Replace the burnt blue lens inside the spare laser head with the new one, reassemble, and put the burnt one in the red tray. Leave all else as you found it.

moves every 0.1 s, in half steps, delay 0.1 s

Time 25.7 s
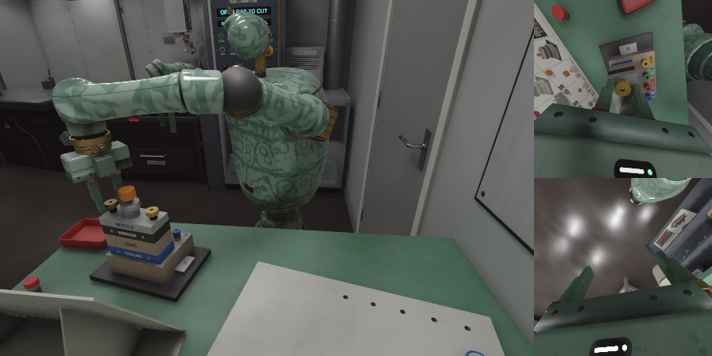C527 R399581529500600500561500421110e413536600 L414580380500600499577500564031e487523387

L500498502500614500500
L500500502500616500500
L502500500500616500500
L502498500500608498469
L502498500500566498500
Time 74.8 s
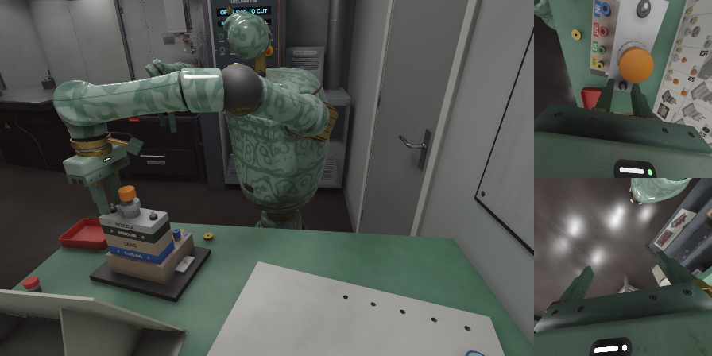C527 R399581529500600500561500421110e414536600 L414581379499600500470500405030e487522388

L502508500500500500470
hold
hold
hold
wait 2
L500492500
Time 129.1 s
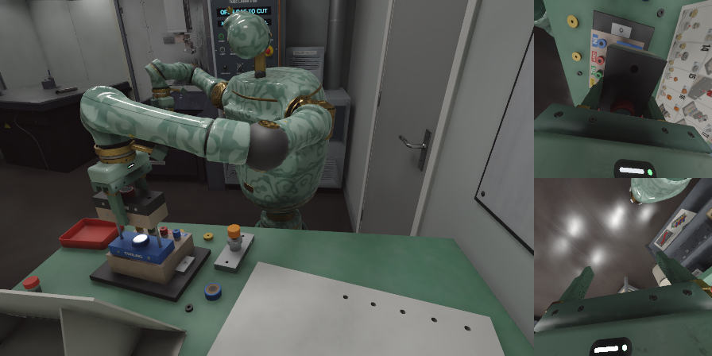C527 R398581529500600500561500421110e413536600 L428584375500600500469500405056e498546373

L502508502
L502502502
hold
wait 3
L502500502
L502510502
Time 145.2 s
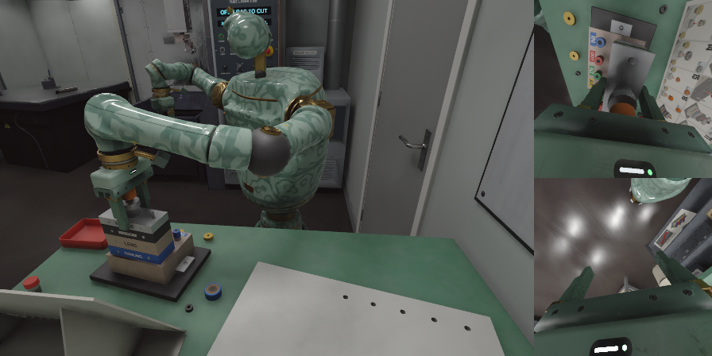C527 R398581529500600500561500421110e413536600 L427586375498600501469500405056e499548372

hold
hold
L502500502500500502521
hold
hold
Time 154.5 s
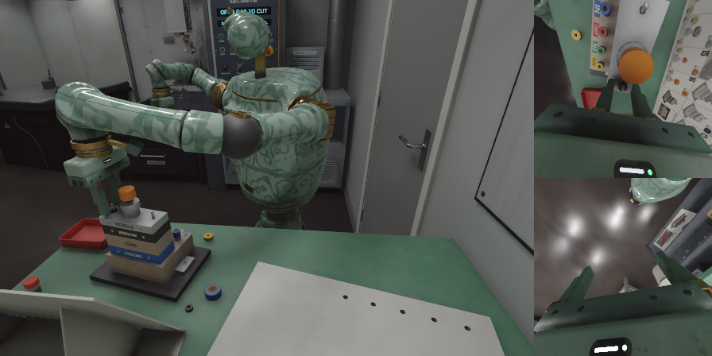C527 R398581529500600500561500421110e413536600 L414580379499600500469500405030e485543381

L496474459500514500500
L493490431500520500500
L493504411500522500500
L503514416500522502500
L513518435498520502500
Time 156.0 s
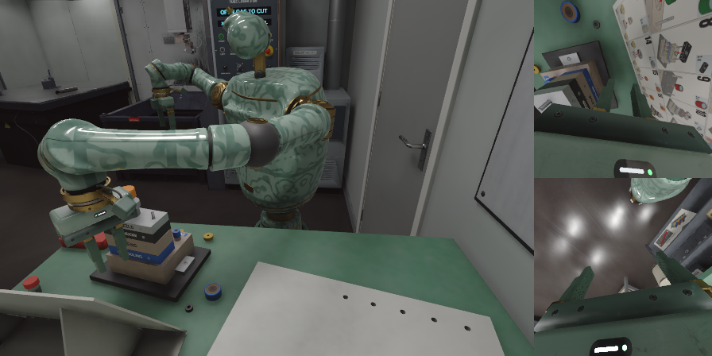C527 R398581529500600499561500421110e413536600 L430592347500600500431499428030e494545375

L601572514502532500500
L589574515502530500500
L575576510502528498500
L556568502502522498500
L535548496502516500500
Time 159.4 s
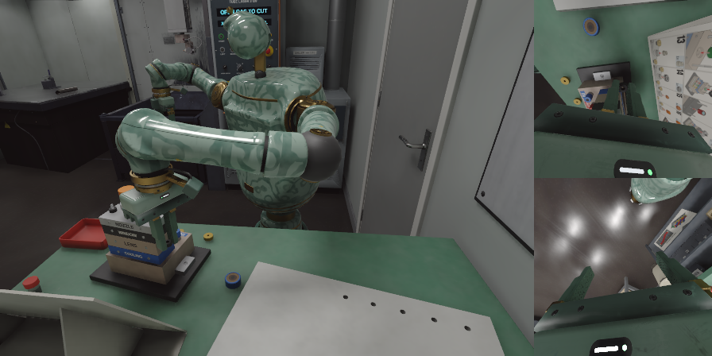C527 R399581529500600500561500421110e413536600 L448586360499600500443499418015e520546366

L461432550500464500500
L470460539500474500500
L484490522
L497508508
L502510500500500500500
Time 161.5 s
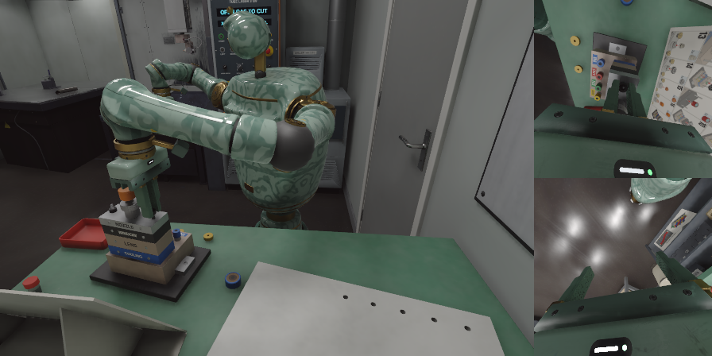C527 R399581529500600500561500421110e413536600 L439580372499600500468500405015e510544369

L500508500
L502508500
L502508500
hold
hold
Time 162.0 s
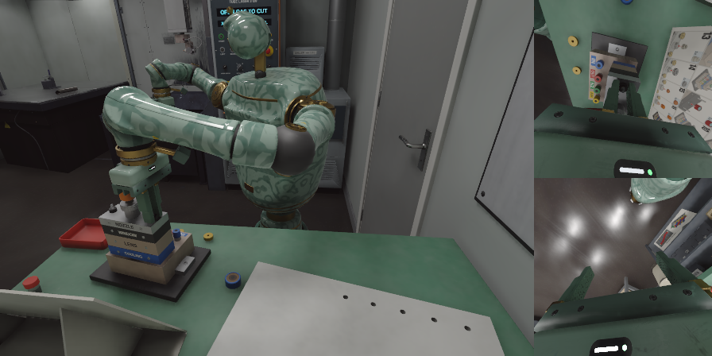C527 R399581529500600500561500421110e413536600 L439583372499600500469500405015e510546368

L500504500500500500515
hold
hold
hold
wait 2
L500482500
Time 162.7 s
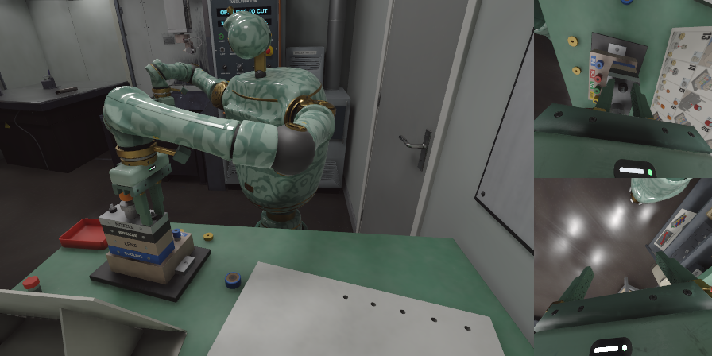C527 R399581529500600500561500421110e413536600 L439583372499600500469500405030e510546368

L502462502500504500500
L512458515500520500500
L525468531500542500500
L537490554500566500500e527498493
L541514573500582500503e527512491
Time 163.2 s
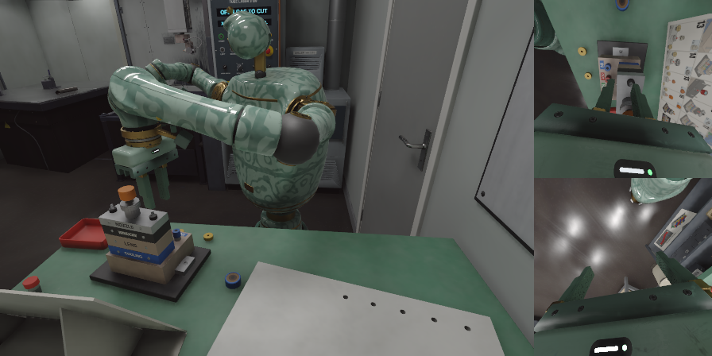C527 R399581529500600500561500421110e413536600 L442575377499600500447499415030e512541368

L524540583500592500500e509520495
L499560584500598498500e480528502
L476572578502598498500
L465580569502598500500
L464588559502598500500
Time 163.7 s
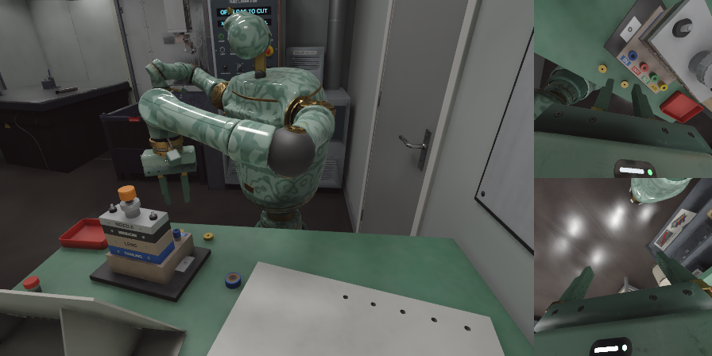C527 R398581529500600500561500421110e413536600 L443590398500600500401500489033e510547368

L467592551500598500500
L474588542500590502500
L483580532502578502500
L490560521502556502500
L497538512500534502500
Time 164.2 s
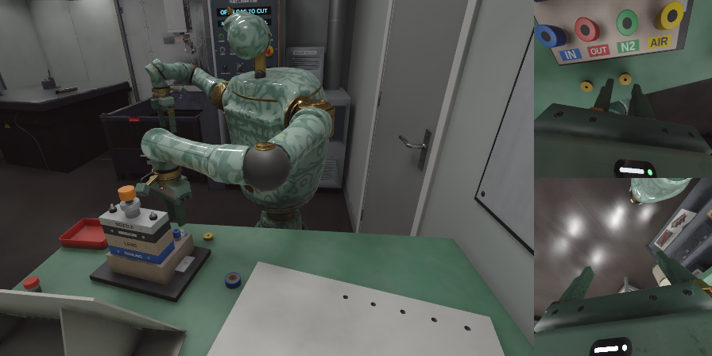C527 R399581529500600500561500421110e413536600 L436613410500600500425500566033e499556372

L500518504500516500500
hold
hold
hold
L502514502
L502530502500500502500
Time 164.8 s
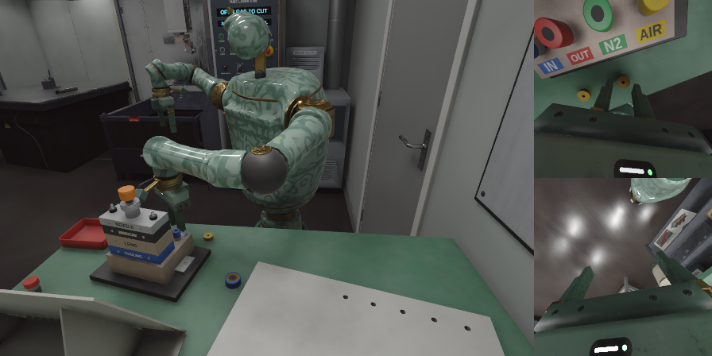C527 R399581529500600500561500421110e413536600 L435617411500600500433500574033e498558373

L500532502
L500524500
L500516500
L502510500
L502504500
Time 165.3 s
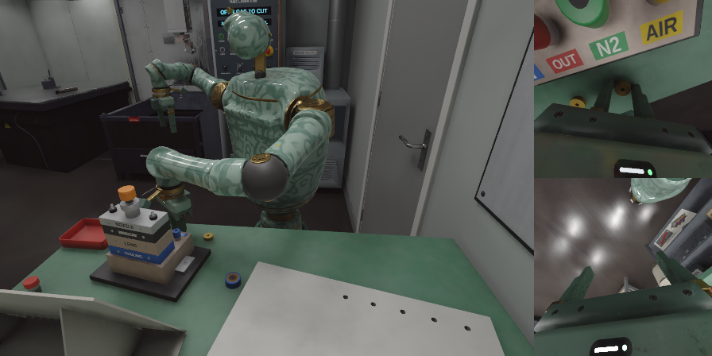C527 R399581529500600500561500421110e413536600 L435624411499600500433499574033e498562373

hold
L500502500500500500467
hold
hold
hold
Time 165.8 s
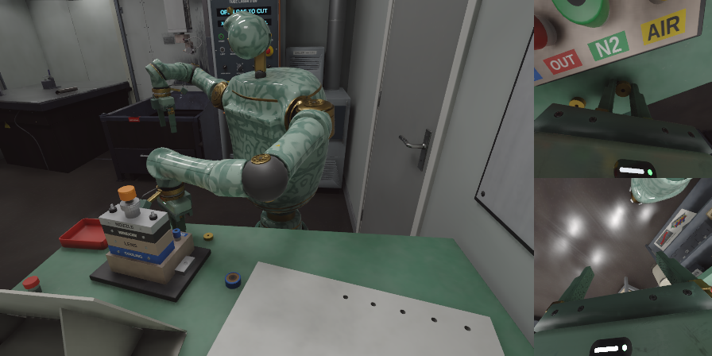C527 R399581529500600500561500421110e413536600 L435624411499600500433500574025e498563373

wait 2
L502490500
L500476500500494500500
L498452498500466500500
L496432496500434500500
L491418487500412500500
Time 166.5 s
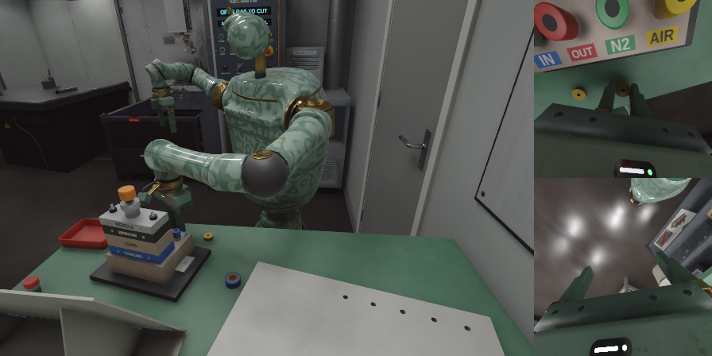C527 R399581529500600500561500421110e413536600 L435617410499600500420499560025e498560373

L486412478500402498500
L479412472500398498500
L473416465500396500500
L470420457500396500500
L469426451500398500500
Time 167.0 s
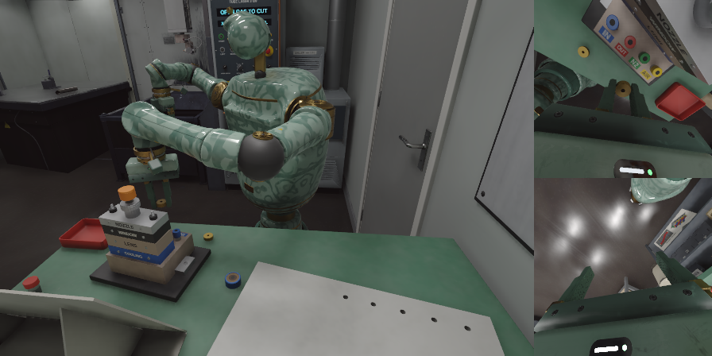C527 R399581529500600500561500421110e413536600 L430593403499600500405500469025e496551374

L463432446498398500500
L460436444498398500500
L458444439498400500500
L458454439498404500500
L465472448498420502500
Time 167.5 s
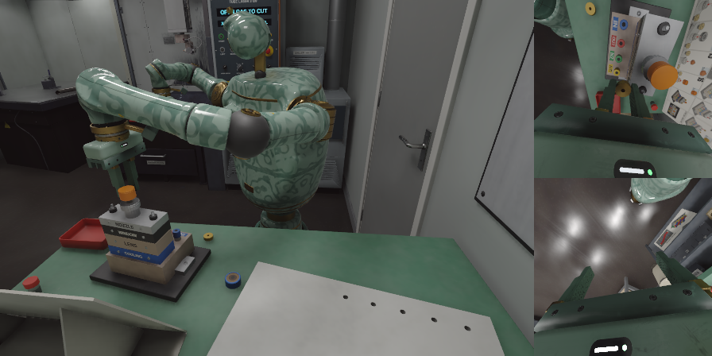C527 R399581529499600500561500421110e413536600 L419576387501600501473501404025e490541379

L474490459498442502500
L486504476498470502500
L495512493
L500510500500500500500
hold
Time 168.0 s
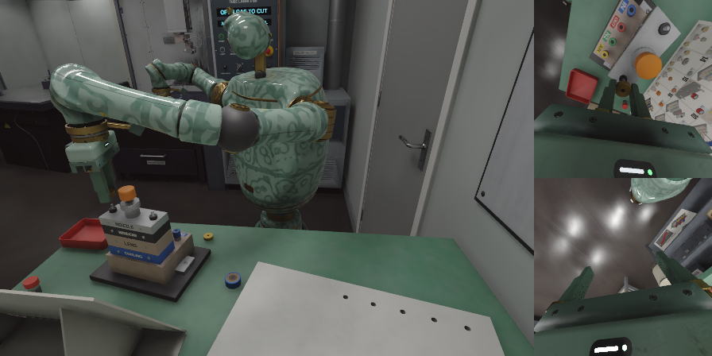C527 R399581529500600500561500421110e413536600 L414575380500600500510500400025e484540383

hold
hold
L500512500500472500500
L500524502498448500500
L502522500498462500500
L502514500
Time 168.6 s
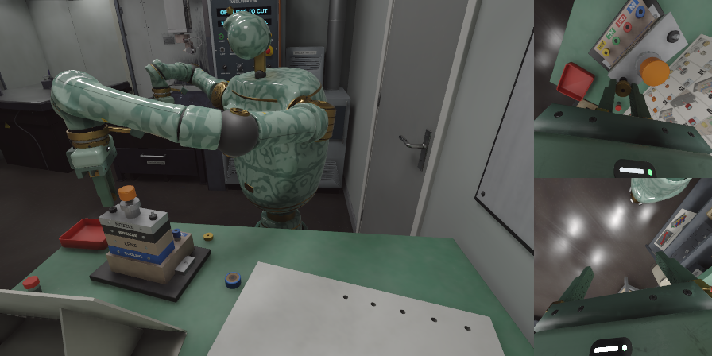C527 R399581529500600500561500421110e413536600 L414578380500600500529500404025e484543383

L502512500
L502516500
hold
L502516500502500498500
hold
hold
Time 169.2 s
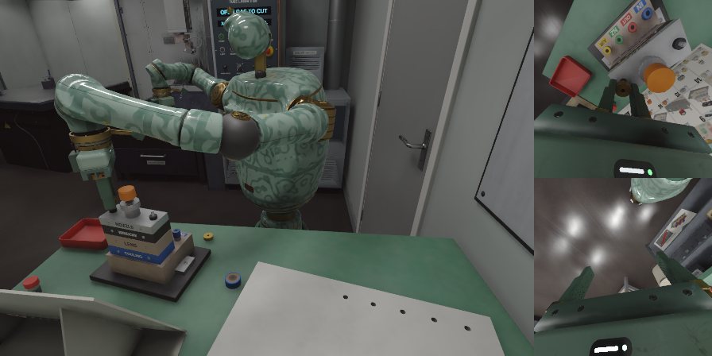C527 R399581529500600500561500421110e413536600 L414578380499600499535499406025e484544382

L502512500
L502506500
L502500500
L502496500
L500494498
hold
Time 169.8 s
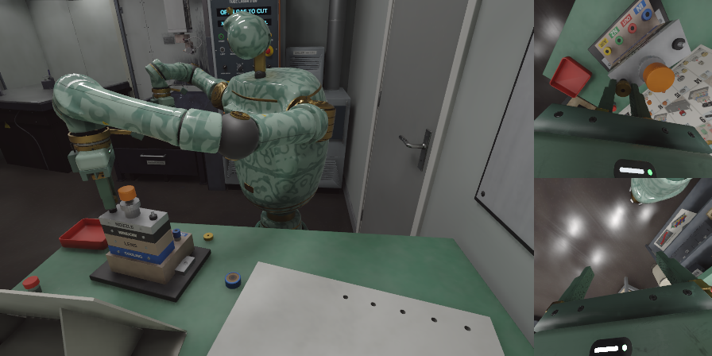C527 R399581529500600500561500421110e413536600 L414578380500600500535500406025e484543382

hold
hold
L502506500
L502512500
L502512500
L502510500
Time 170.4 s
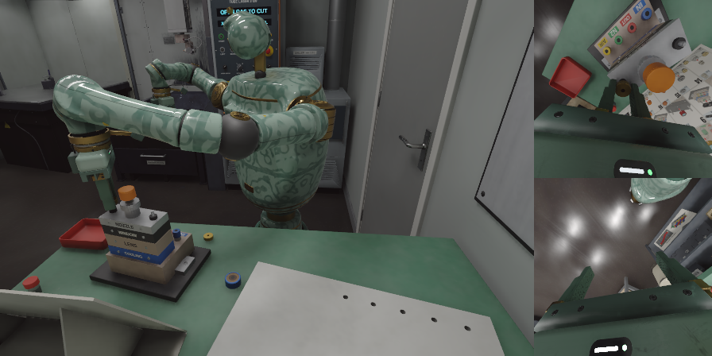C527 R399581529500600500561500421110e414536600 L414579380500600500535500406025e484544382

hold
hold
L500504502500550500500
L500504502500600500500
L502504502500616500500
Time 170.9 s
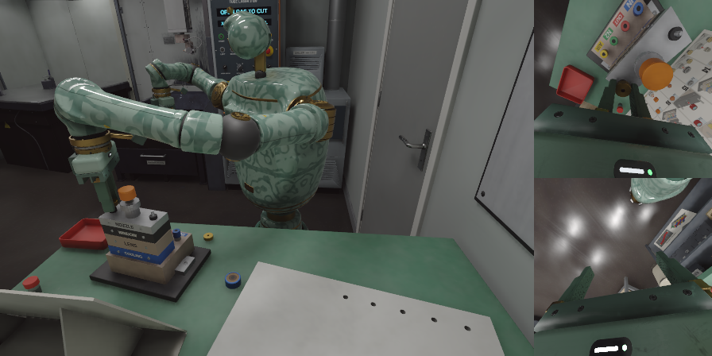C527 R399581529499600500561500421110e413536600 L414580380499600500509500400025e485544382

L502504502500616500500
L502504502500616500500
L502504502500618500500
L500504502500618500500
L500504502500616500500
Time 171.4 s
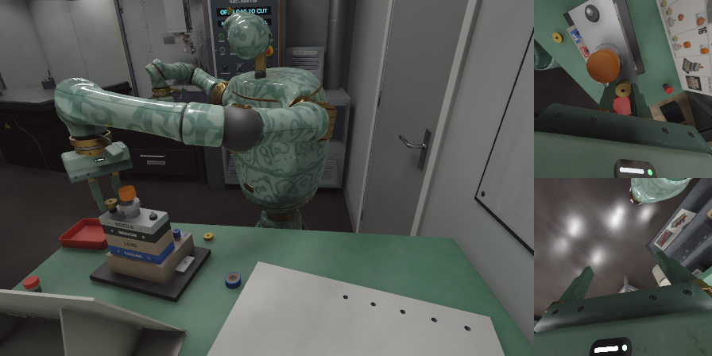C527 R399581529500600500561500421110e413536600 L414580380499600500415499447025e486539382

L500504502500618500500
L502504502500618500500
L502504502500618500500
L502504504500618500500
L500504504500618500500
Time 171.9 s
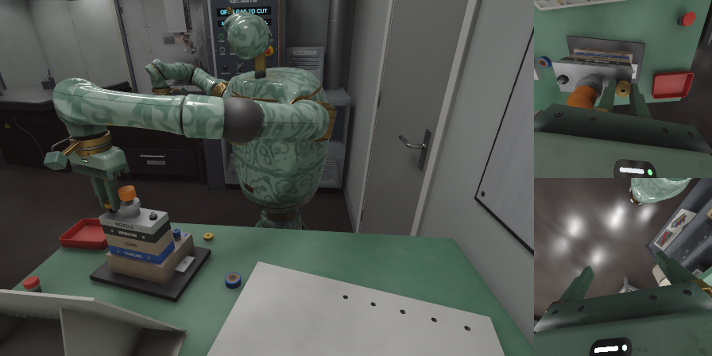C527 R399581529500600500561500421110e413536600 L414580380499600500415499553025e486535382

L502504504500616500500
L502504504500618500500
L502504504500618500500
L502504504500616500500
L502504504500618500500
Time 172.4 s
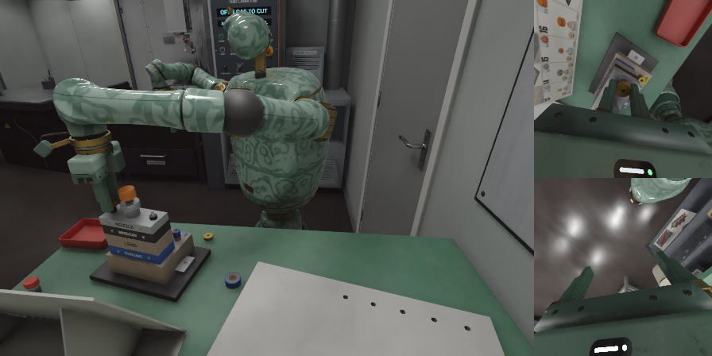C527 R399581529500600500561500421110e413536600 L414580380499600500510500599025e487532383

L502504504500618500500
L502504504500618498500
L502504504500618498500
L502504504500618500500
L502504504502618500500
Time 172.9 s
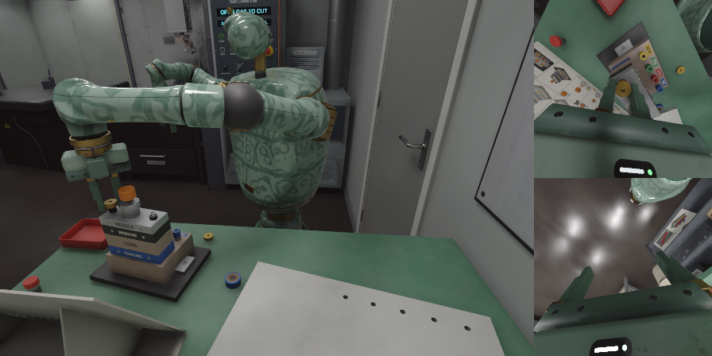C527 R399581529500600500561500421110e413536600 L414580379499600500594501534025e487530384

L502504504500610498500
L502504504500568498500
L502504504502524500500
hold
hold
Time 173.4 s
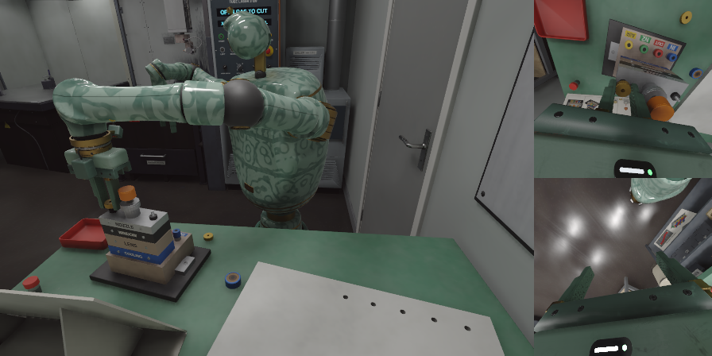C527 R399581529500600500561500421110e413536600 L414580379499600500596501472025e487529384

L502504504500502498510
L502504504500502498507
hold
hold
Re500498500 L502498500500472500500e500508496
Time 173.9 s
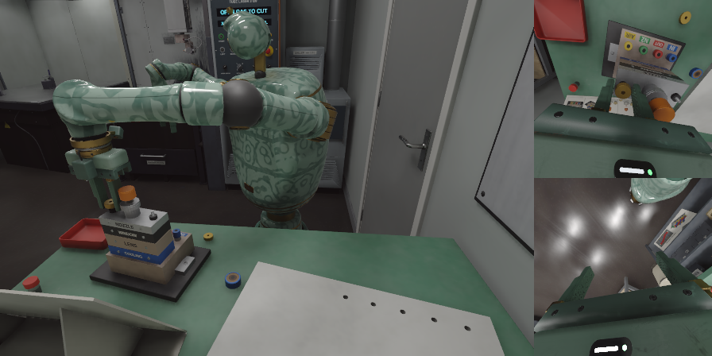C527 R399581529500600500561500421110e414536600 L414581380500600500596500471032e487529385

L500496498500426500500
L500498498500396500500
L500500500500388500500
L500498500500386500500
L502498500500384500500
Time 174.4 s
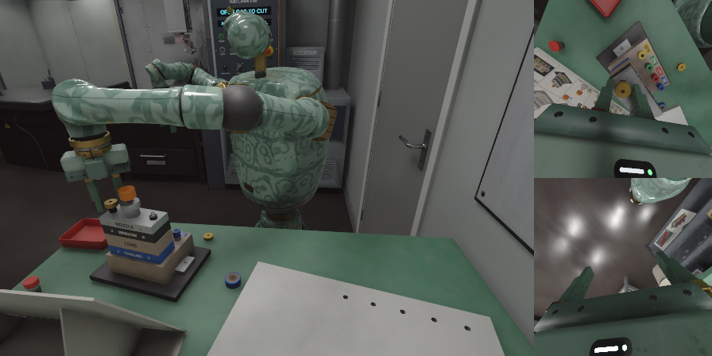C527 R399581529500600500561500421110e414536600 L414580380500600500587500549032e486531384

L502500502500386500500
L500500500500386500500
L500498500498386500500
L502498500498386500500
L502500500500386500500
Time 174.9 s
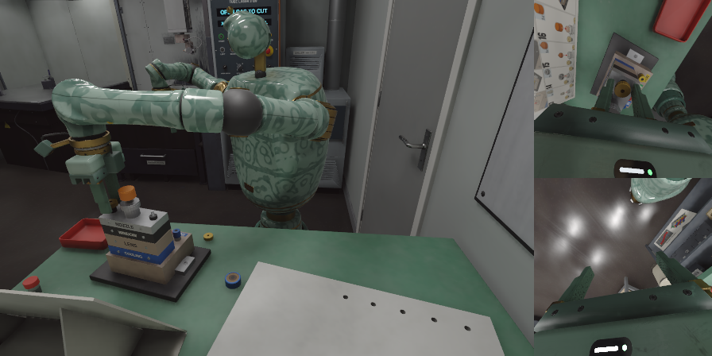C527 R399581529500600500561500421110e414536600 L414580380500600500495500600032e486532383

L500500500500384500500
L500500502500386500500e498518496
L502500502500386500500
L502500500500386500500
L500498500498386500500
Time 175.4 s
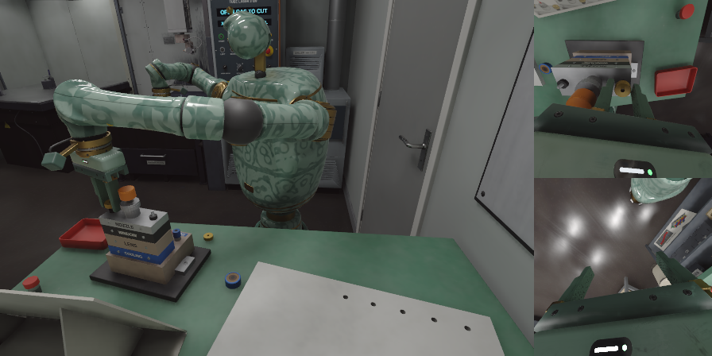C527 R399581529500600500561500421110e414536600 L414580380499600501409499541032e487536382

L500500502500386500500
L502500502500386500500
L502498500500386500500
L502498500500384500500
L500500500500386498500
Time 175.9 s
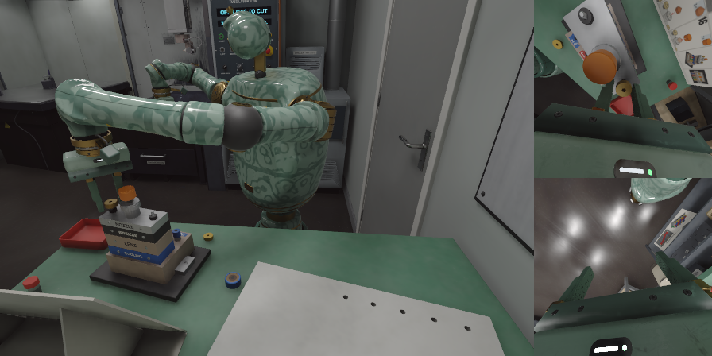C527 R399581529500600500561500421110e414536600 L414580380499600500422499437032e486539382

L500500500500386500500
L502500500500386500500
L502500500500386500500
L500498500500408500500e496518502
L500500502500448500500
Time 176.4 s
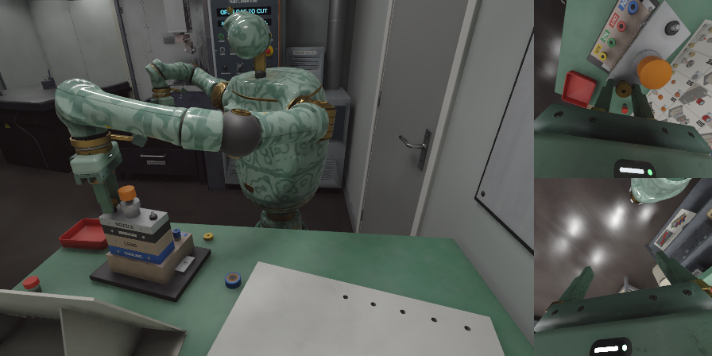C527 R399581529500600500561500421110e414536600 L414580380500600499519500402032e485542382

L502500500500478500469
L502498500
hold
hold
L502498502500528500500
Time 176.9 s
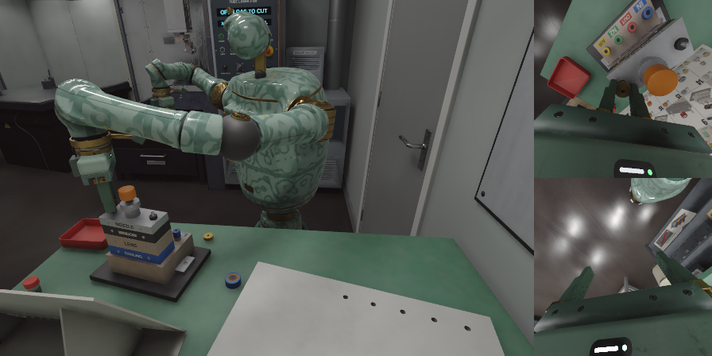C527 R399581529500600500561500421110e414536600 L414580380500600500535500406023e485544382

L502498502500574500500
L500498502500606500500
L500498502500616500500
L500498502500618500500
L500498502500616500500
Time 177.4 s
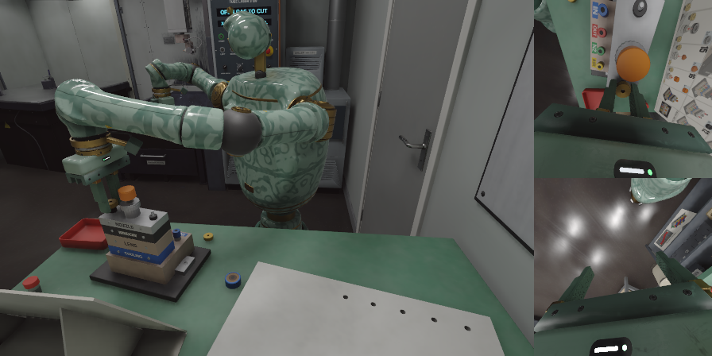C527 R399581529499600500561500421110e414536600 L414581380499600500455499411023e486541382

L500498502500616500500
L500498504500616500500
L500498504500616500500
L502498504500616500500
L502498502500616500500
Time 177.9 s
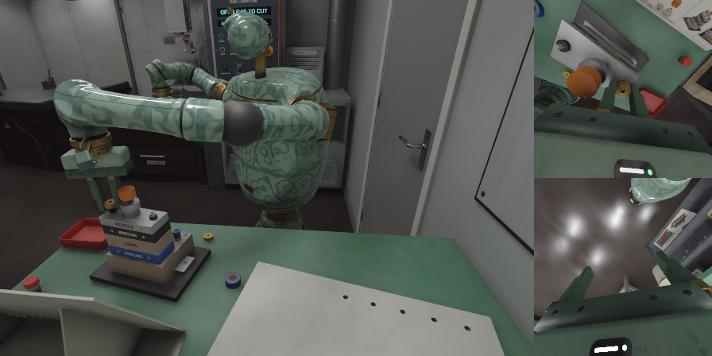C527 R399581529500600500561500421110e414536600 L414581379499600500400499501023e486537382

L502498502500616500500
L500498504500616500500
L500498504500616500500
L502498502500616500500
L502498502500616500500e498500500
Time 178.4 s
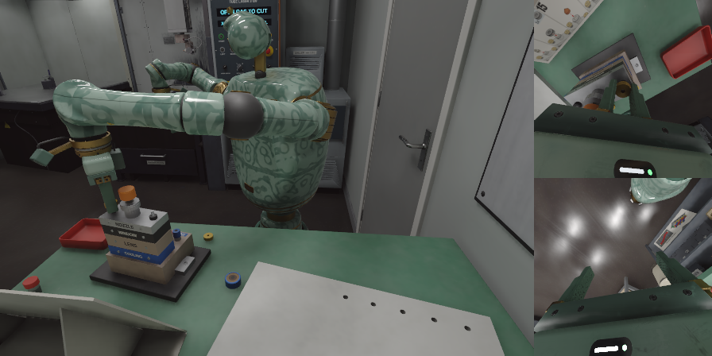C527 R399581529500600500561500421110e414536600 L414581380499600500457500590023e487533383

L502498502500616500500
L502498502500614500500
L502498502500616500500
L502498502500616500500
L502498502500616500500
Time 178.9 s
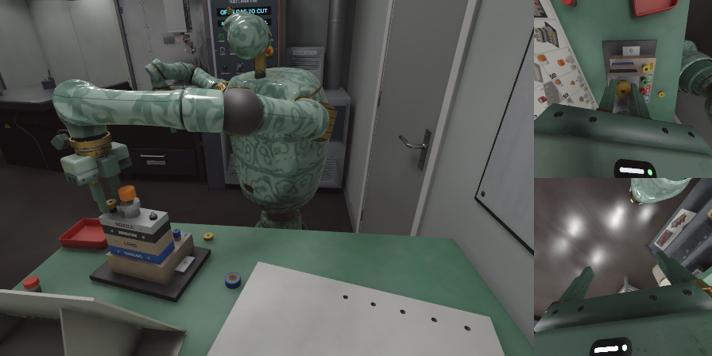C527 R398581529500600500561500421110e414536600 L414581380500600500562500578023e487532383

L502498502500616500500
L502498502500616500500
L502498502500616500500
L500498502500590500500
L500498502500542500500
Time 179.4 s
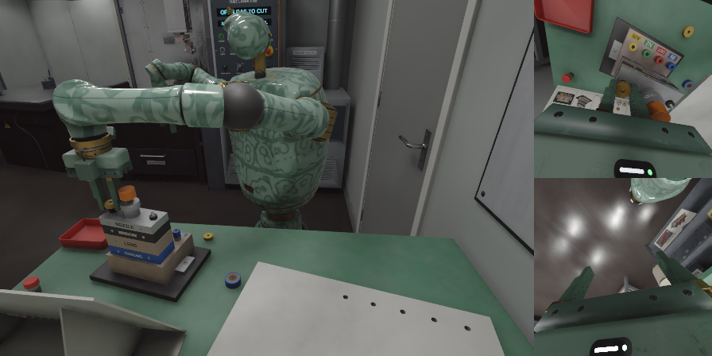C527 R398581529500600500561500421110e414536600 L414581380500600500598500481023e487530384

hold
hold
L502498502500500500510
L502498502500500500508
hold
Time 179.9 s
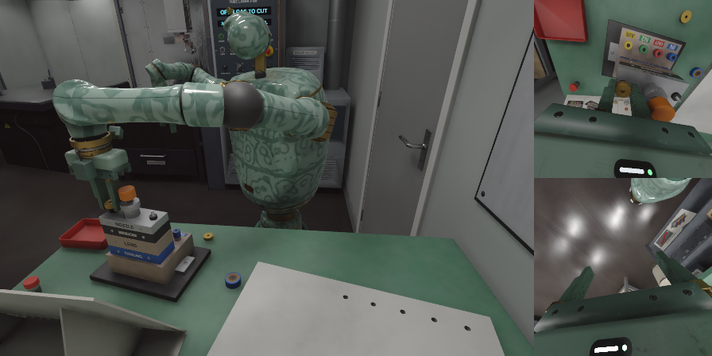C527 R399581529500600500561500421110e414536600 L414581380500600500596500470033e487529384

hold
L500500498500490500500
L500500498500450500500
L502500500500408500500
L502500500500390500500
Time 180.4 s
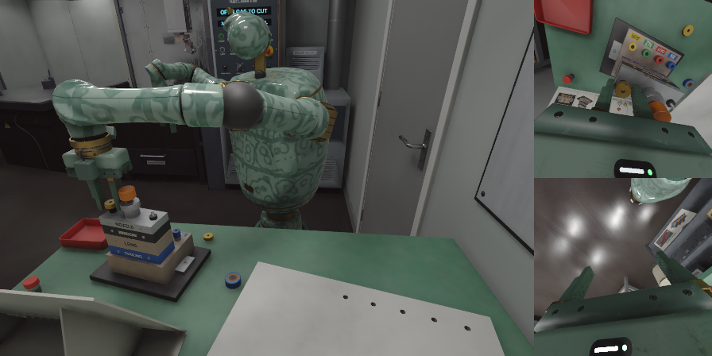C527 R399581529500600500561500421110e414536600 L414581380500600500600500497031e487530384

L500500500500386500500
L500500500500386500500
L502498502500386500500
L502498500500384500500
L502500500500386500500e503514494
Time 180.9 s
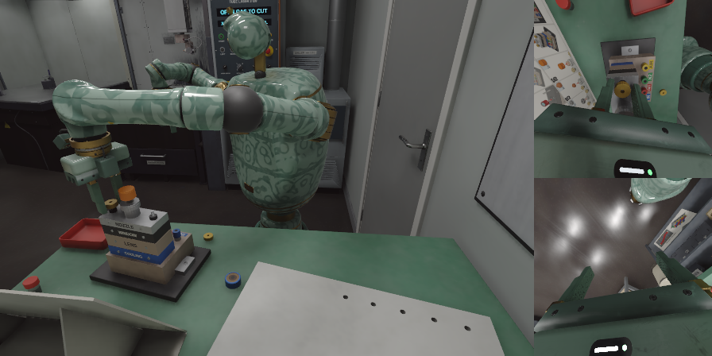C527 R399581529500600500561500421110e414536600 L414581380500600500548500588031e487531384

L500500500500386500500
L500498500500386500500
L500498502500386500500
L502500502500386500500
L502500500498386500500
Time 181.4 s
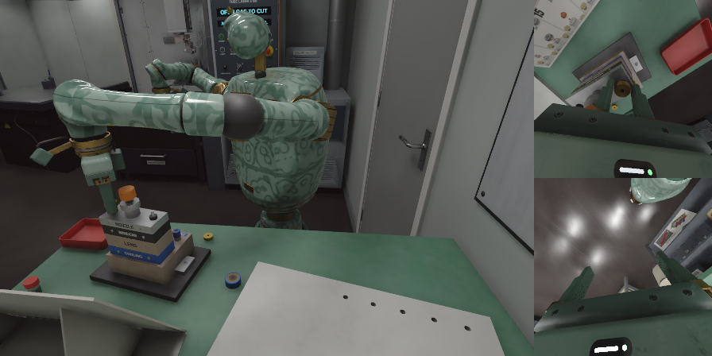C527 R399581529500600500561500421110e414536600 L414581380499600501443499582031e487534383

L502500500500386498500
L500498502500386500500
L500498500500386500500
L502498500500386500500e496516498
L502500500500386500500
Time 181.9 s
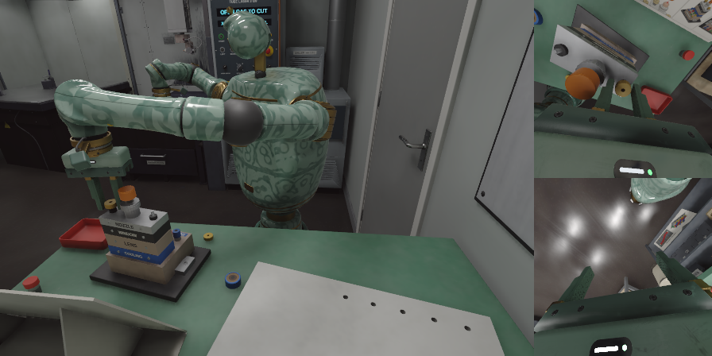C527 R399581529500600500561500421110e414536600 L414581380499600500401499487031e487536382

L500500500500386500500
L500500500500386500500
L502498502500386500500
L502498502500386500500
L502500500500386500500
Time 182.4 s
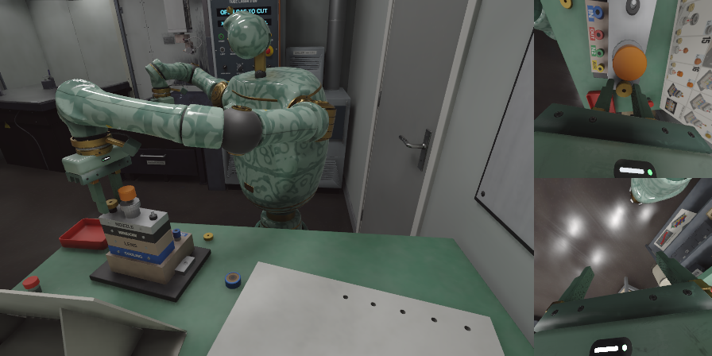C527 R399581529500600500561500421110e414536600 L414580380499600499467499406031e486540382

L500500500500392500500
L500500500502428500500
L502498500502464500469
L502498500
L502498504500498500500
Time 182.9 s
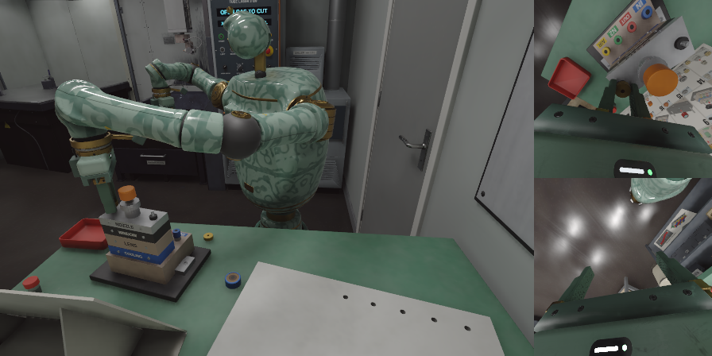C527 R399581529500600500561500421110e414536600 L414581380499600500535500406024e485543382

hold
L500498502500510500500
L500498502500552500500
L500498502500594500500
L500498502500612500500e502492500
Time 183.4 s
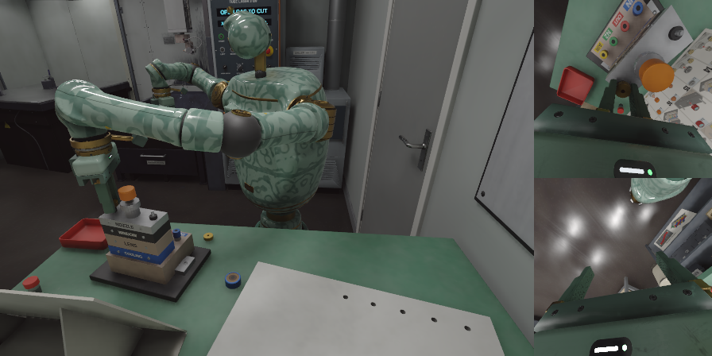C527 R399581529499600500561500421110e414536600 L414581380500600500509500400023e485542382

L500498502500616500500
L500498502500616500500
L500498504500618500500
L500498504500616500500
L500498504500614500500
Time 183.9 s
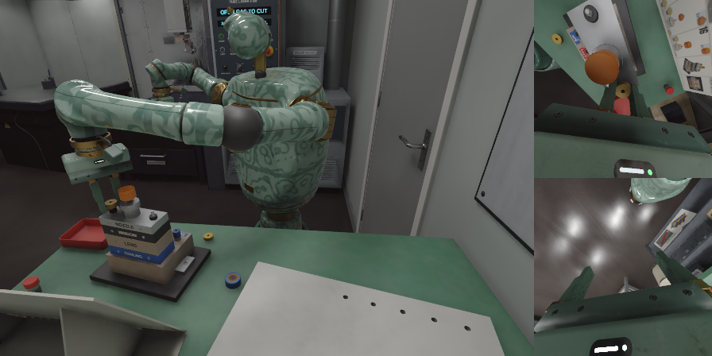C527 R399581529499600500561500421110e414536600 L414581379499600500415500448023e486539382

L502498504500616500500
L502498504500616500500
L502500504500616500500
L502500504500616500500
L502500504500616500500
